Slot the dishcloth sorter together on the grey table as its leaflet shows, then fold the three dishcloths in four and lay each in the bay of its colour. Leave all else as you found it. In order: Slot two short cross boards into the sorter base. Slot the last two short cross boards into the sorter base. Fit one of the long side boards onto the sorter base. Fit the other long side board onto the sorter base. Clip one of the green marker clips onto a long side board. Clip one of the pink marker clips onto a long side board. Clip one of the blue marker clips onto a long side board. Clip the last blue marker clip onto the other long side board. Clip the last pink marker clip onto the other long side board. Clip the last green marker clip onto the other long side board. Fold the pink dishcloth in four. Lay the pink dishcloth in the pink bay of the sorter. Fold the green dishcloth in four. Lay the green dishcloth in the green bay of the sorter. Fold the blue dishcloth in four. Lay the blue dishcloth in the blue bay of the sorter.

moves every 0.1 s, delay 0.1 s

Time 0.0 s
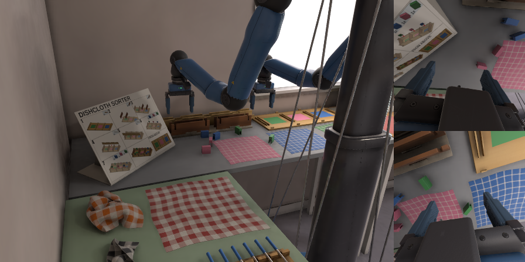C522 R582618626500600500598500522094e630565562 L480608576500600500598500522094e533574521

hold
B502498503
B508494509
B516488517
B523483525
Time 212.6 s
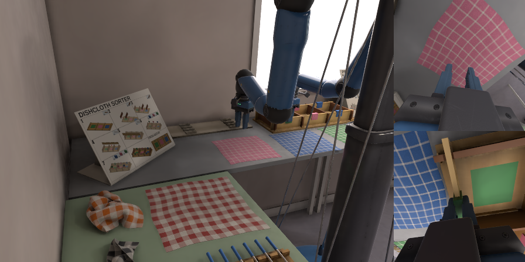C522 R623640638500600500468500595015e658576567 L551629585500600500571501429030e570582508

hold
hold
hold
hold
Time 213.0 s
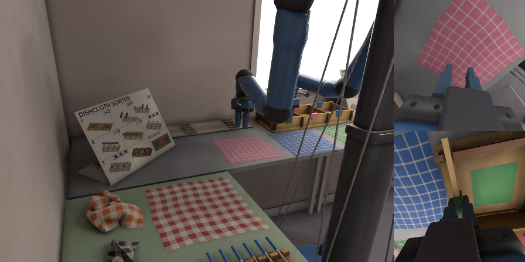C522 R623640638500600500468500595015e658576567 L551629585500600500571501429030e570582508

R501501500500500500525
hold
hold
hold
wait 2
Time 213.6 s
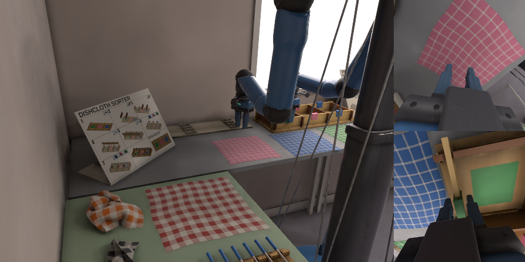C522 R623641638500600500468500595040e658576567 L551629585500600500571500429030e570582508

R500499499
hold
hold
hold
R500495500 L499501499500501500500
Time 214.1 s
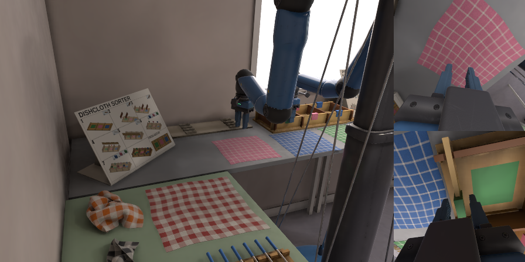C522 R623640638500600500468500595040e659576567 L551629585500600500571500429030e570582508

R500489500 L499501499500502500500
R499481499 L498502497500504500500
R496476496 L496503495500506500503
R488480488500501500500 L494504494500508500500
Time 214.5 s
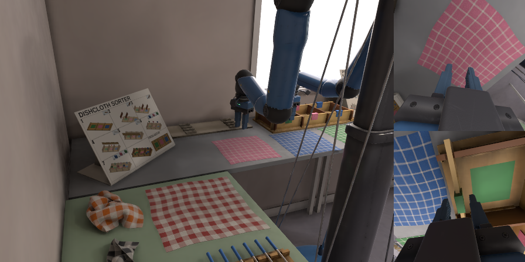C522 R622634638500600500468500595040e659576566 L550630584500600500567500426030e570582507

R480488479 L494505494500509500505
R474496473499501500500 L494506494500509500500
R471502469 L494505494500509500500
R470504468500501500500 L494505494500509500500
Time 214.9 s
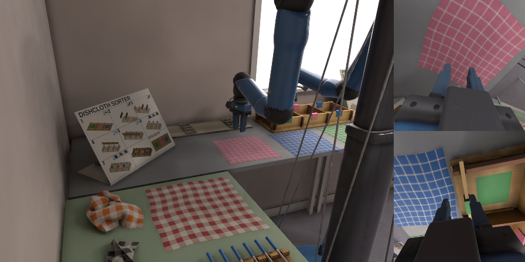C522 R613630628500600500469500595040e657577561 L548632582500600500557500418035e571582505

R470504468500501500500 L494505494500508500503
R470504468 L494505494500508500500
R469504468499501501500 L494505494500509500500
R470506467 L493505494500509500500
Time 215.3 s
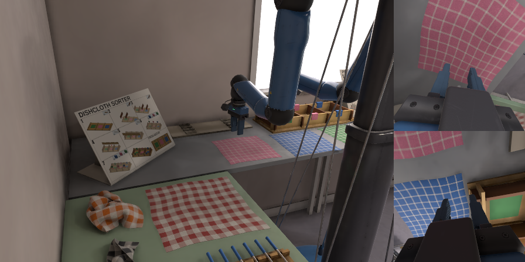C522 R600632614500600500470500595040e654578556 L545634579500600500545500411038e571582504

R472508467500501500500 L494506494500509500504
R473510467 L494507494500509500500
R473512467 L495509494500508500500
R473513467 L496513495500506500500
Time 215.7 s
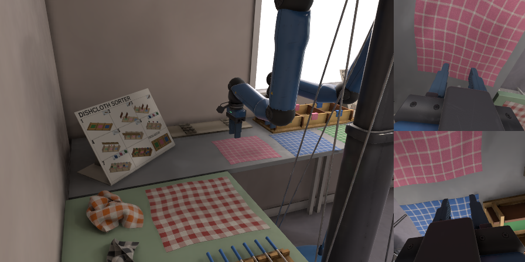C522 R585637598501600500472500596040e651578553 L542638576501600500531500405042e571582502

R474513468 L497517496
R477516471 L498521497
R482520476 L498523497500500501500
R489523485 L499520498
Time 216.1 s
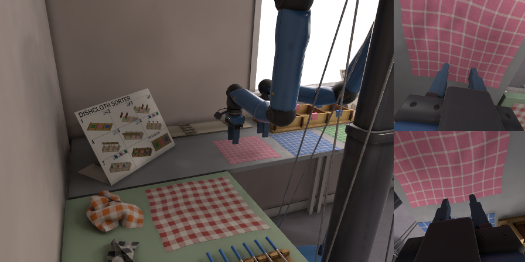C522 R576643587501600500471500596040e646577550 L541646575501600500529500404042e572582501

R495523494 L500516498
R499517499 L500511499
R500510500 L500506500
R500504500 L500502500
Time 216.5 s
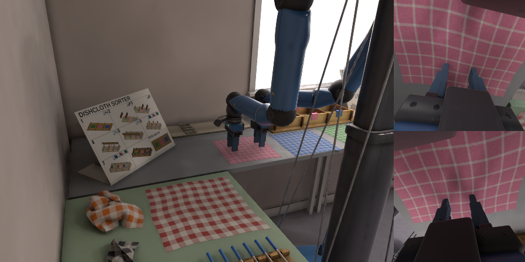C522 R574652584500600500471500596040e644576551 L541652574500600500529500404042e572582501

R500501500
hold
hold
R500500500 L500500500
R501501500 L500501500
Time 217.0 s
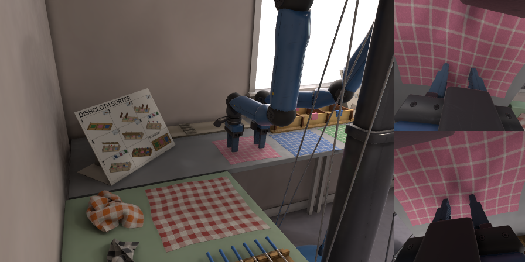C522 R574653584500600500471500596040e644576551 L541653574500600500529500404042e572582501

R500501500 L500502500
R500501500
R500501500
L500501500
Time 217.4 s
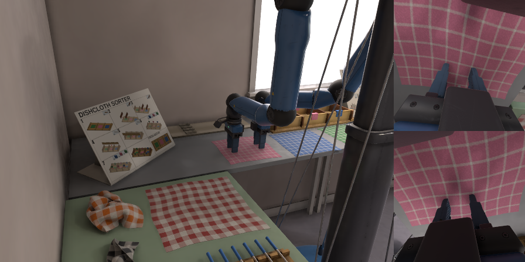C522 R574653584500600500471500596040e644576551 L541653574500600500529500404042e572582501

R500501500 L500502500
R500501500 L500502500
R500501500 L500503500
hold
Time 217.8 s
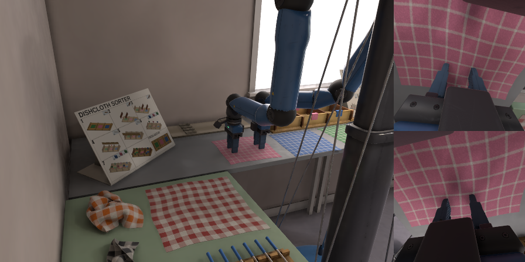C522 R574653584500600500471500596040e644576551 L541654574500600500529500404042e572582502

R500502500500500500497 L500503500500500500494
hold
L500502500
hold
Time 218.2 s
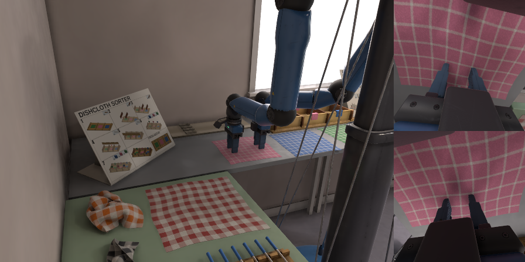C522 R574653584500600500471500596037e644576551 L541654574500600500529500404036e572582502

R500503500 L500503500
hold
R500502500500500500495 L500503500500500500496
hold
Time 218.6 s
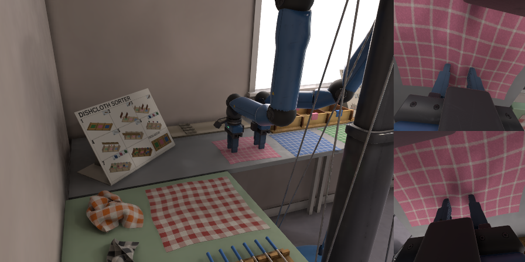C522 R574653584500600500471500596033e644576551 L541654574500600500529500404033e572582502

hold
hold
R500502500500500500496 L500502500500500500496
hold
L500503499
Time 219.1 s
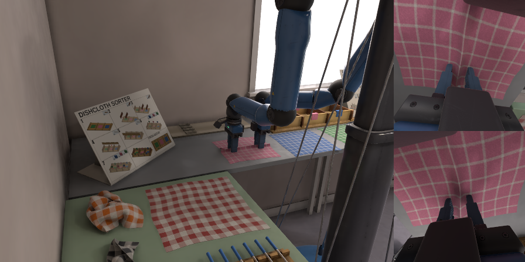C522 R574653584500600500471500596029e644576551 L541654574500600500529500404029e572582502

hold
R500502501500500500496 L500503499500500499495
hold
R500503500 L500503500
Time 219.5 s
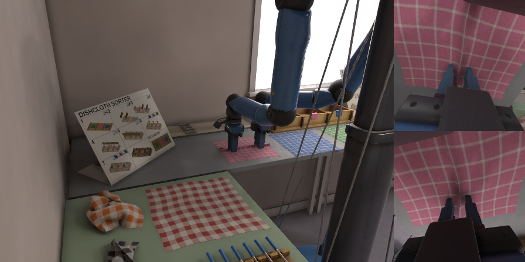C522 R574654584500600500471500596025e644576551 L541654574500600500529500404024e572582502

hold
R500502500500500500495 L500503500500500500496
hold
L500504500
hold
R500503500500500500496 L500504500500500500496
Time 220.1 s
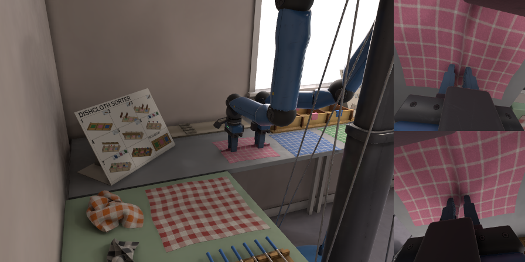C522 R574653584500600500471500596020e644576551 L541654574500600500529500404021e572582502

L500503500
R500502501
hold
R500502500500500500496 L500504499500500500495
hold
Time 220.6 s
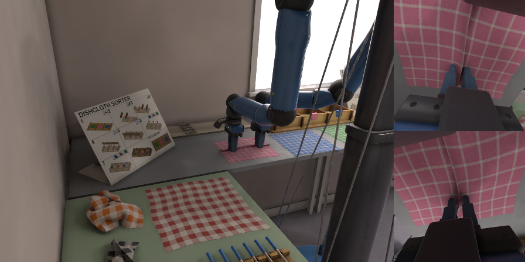C522 R574653584500600500471500596013e644576551 L541654574500600500529500404013e572582502

hold
L500503499
R500503500499500500497 L500503499499500500496
R500503500499500500506
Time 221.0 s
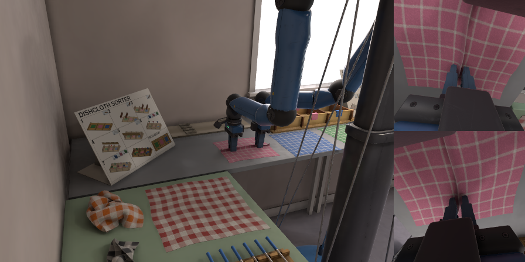C522 R574654584500600500471500596010e644576551 L541654574500600500529500404009e572582502

R501502501 L500504500
R501502500
R500502500500500500505 L500503500500500500497
R500503500
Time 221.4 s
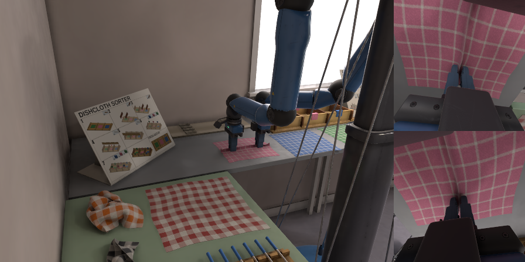C522 R574653584499600500471500596006e644576551 L541654574500600500529500404004e572582502

L500503499500500499504
hold
R500503500500500500490 L500504499500500500495
hold
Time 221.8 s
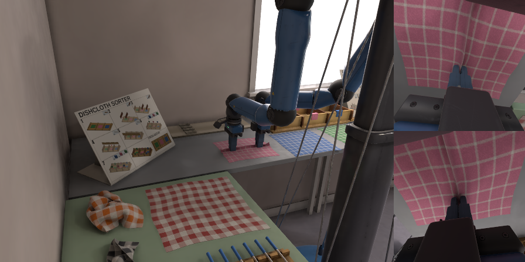C522 R574653584499600500471500596002e644576551 L541654574500600501529501404005e572582502

L500503499
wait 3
R501502500
hold
R500503500
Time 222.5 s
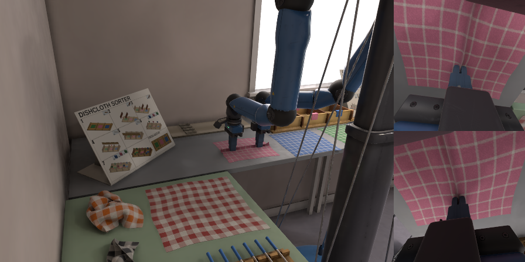C522 R574653584499600500471500596002e644576551 L541654574500600501529501404002e572582501

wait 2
R500500501 L500501500
R500497501 L500498500
R500491502 L499492501499500500500
R500486504500500499500 L499486503
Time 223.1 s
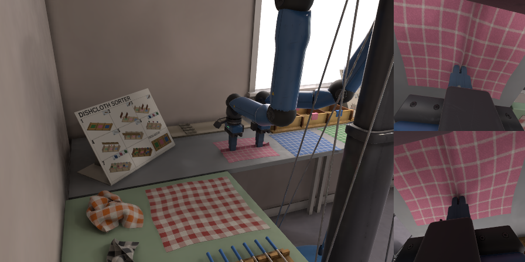C522 R574652585499600500471500596002e645577551 L540652575500600500529500404002e572582502

R500483505 L500482505
R499481507 L499481506
R498480509500499500500 L498481508
R498481511 L498482509499499499500
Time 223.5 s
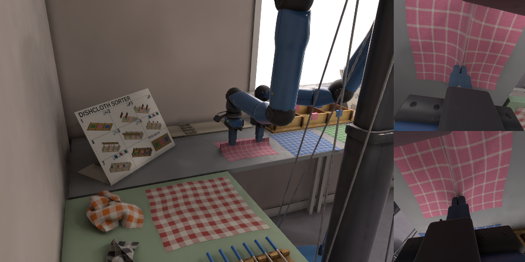C522 R573645587500600500471500596002e644576552 L540645577500600500529500404002e571582504

R498482512500499500500 L498482511
R498483513 L498482512
R498484514500499499500 L499484513500499500500
R498484515 L498485514
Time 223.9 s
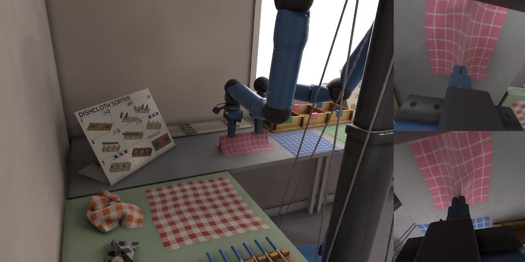C522 R572636593500600500470500595002e642575555 L539636583501600499530499405002e569582509

R498485516500499500500 L498485515
R498487517 L498486516500499500500
R498488518500499500500 L498488517
R498488518 L498488517
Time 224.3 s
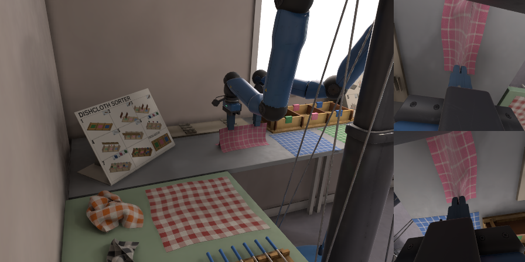C522 R572631600500600500469500595002e639573559 L539631589501600499532499405002e566581516

R498488518 L498487517500499500500
R498488518501499499500 L498488517
R498490515 L498490514
R499492511500499500500 L499492511
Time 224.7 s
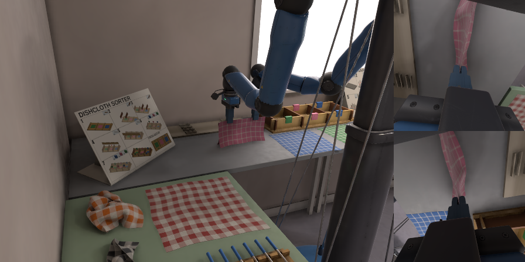C522 R571625608501600500467500594002e636570563 L538626596501600499532499405002e564580523

R499494507 L499494508
R500496504 L500496504500499500500
R500499502 L500498501
hold
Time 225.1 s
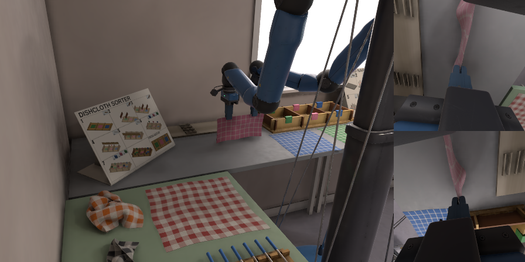C522 R570623611500600500467500594002e635569564 L538624599501600499533499406002e563579525

L500500500
hold
hold
hold
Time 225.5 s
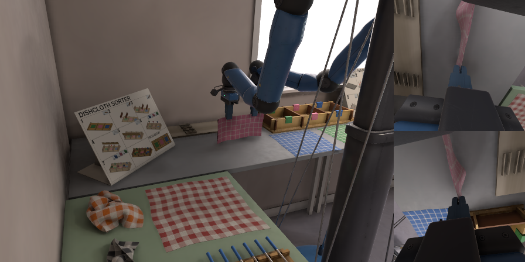C522 R570624611500600500467500594002e635569564 L538624599501600499533499406002e563579525

hold
hold
hold
hold
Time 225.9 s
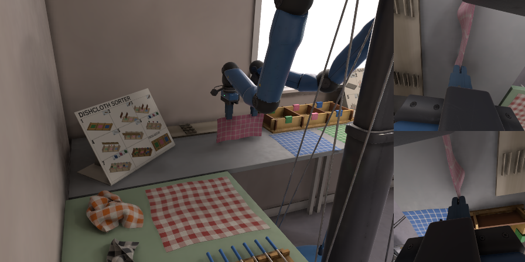C522 R570624611500600500467500594002e635569564 L538624599501600499533499406002e563579525

hold
hold
hold
hold
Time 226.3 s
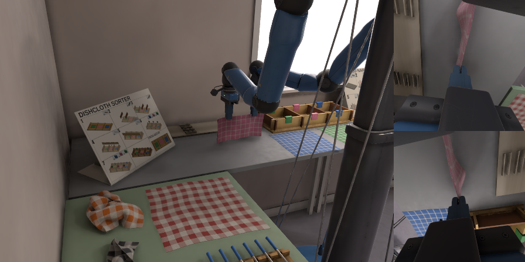C522 R570624611500600500467500594002e635569564 L538624599501600499533499406002e563579525

hold
hold
hold
hold
hold
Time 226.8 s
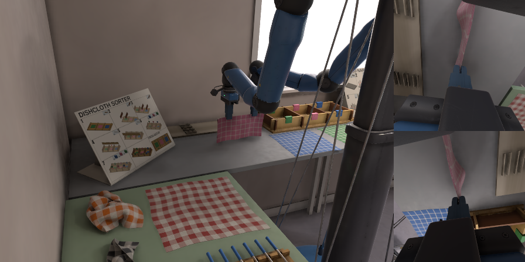C522 R570624611500600500467500594002e635569564 L538624599501600499533499406002e563579525

hold
hold
R501500498 L501501498501500501500
R502502496501500501500 L502502496502500501500
R504505492503500501500 L504505493503500501500
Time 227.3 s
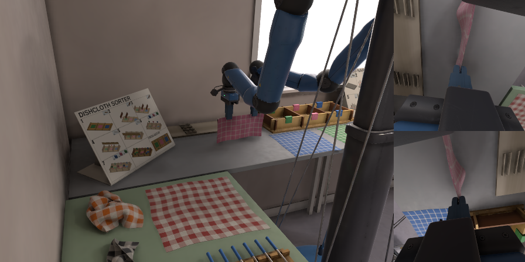C522 R570624610500600500467500594002e636570564 L538624599500600500533500406002e564579524

R506507489505500502500 L506507490505500502500
R508508487506500502500 L507508487506500503500
R509509485506500502500 L508508485507500503500
R507509484506500503500 L507509484507500502500
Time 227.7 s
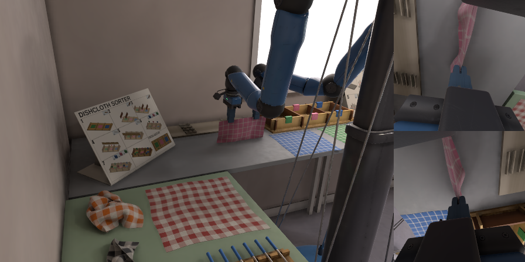C522 R574628605497600509467491594002e642575557 L541628593496600509533510406002e568582513

R507509484507500503500 L507509483507500502500
R506508484507500502500 L506508483507500503500
R506508484507500502500 L506507484507500503500
R506509484507500503500 L506508485507500503500
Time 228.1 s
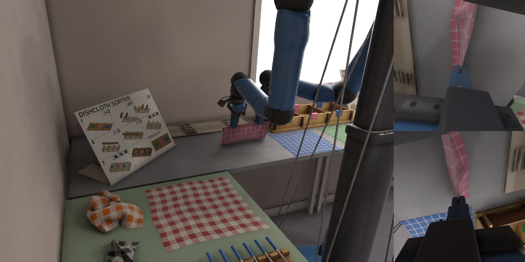C522 R576631598494598518467481593002e651579549 L543631587493598518532519407002e572582499

R506510484507500503500 L506510485507500503500
R505510486507500503500 L505511485507500502500
R505511487507500503500 L505511486507500502500
R505512487507500503500 L504512487507500503500
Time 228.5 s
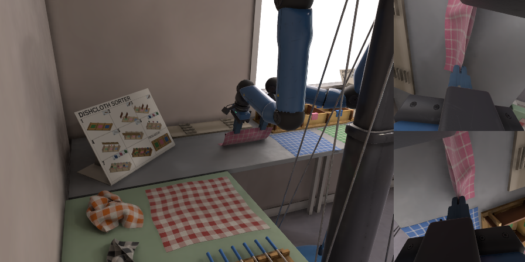C522 R578635592490595528468470590002e659581543 L546635580490595528532530410002e577581486

R504514488507500503500 L504513488508500503500
R504515489507500502500 L504514489508500503500
R504515490507500502500 L504515490507500503500
R503515491506500503500 L504516491506500502500
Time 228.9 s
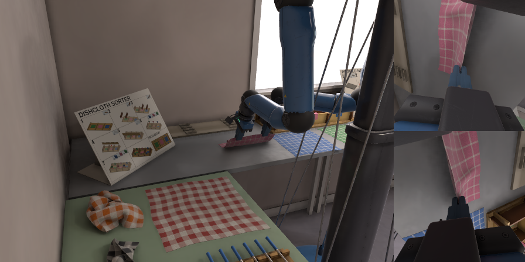C522 R580641587487591538470459586002e664582540 L547641575486591539530541414002e580578476

R503516491505500502500 L503516492505500502500
R503515493503500501500 L502514493503500501500
R502512495 L502512494
R501508497 L501508497501500500500
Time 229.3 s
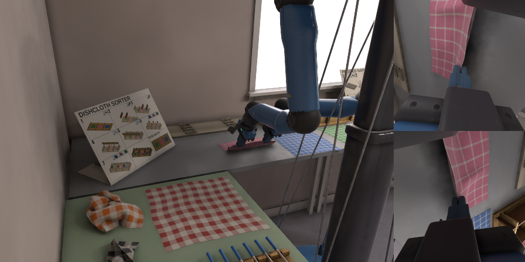C522 R581648583485588544471453584002e667582539 L548648572484588544529547417002e581577472

R501505498 L501505499
hold
hold
hold
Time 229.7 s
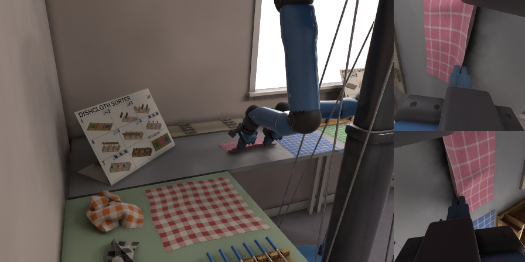C522 R582650583485588544471453584002e667582538 L549650571484588545529547417002e581577471

R500499499500500500510 L500499499500500500510
R500498499501500500522 L500498499500500500522
R500497500 L500497499
R500497500500500500528 L500497499499500500528
R500497500 L500497499
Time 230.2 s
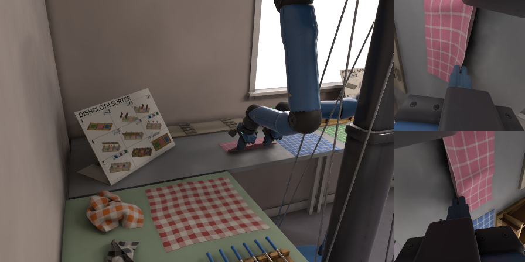C522 R581649582484588545471453583019e667582538 L549649571484588544529547417019e581576471

hold
hold
hold
hold
R501495499499499500500 L500498500
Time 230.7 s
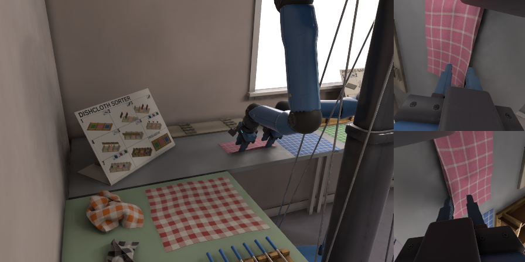C522 R581649582485588544471453583030e667582538 L549649571484588544529547416030e581576471

R501490499497499499500 L500497500499500499500
R500483500494500498500 L500494500498500499500
R499478500491502497500 L499492499498500499500
R498481502491506499500 L498490499497500499500
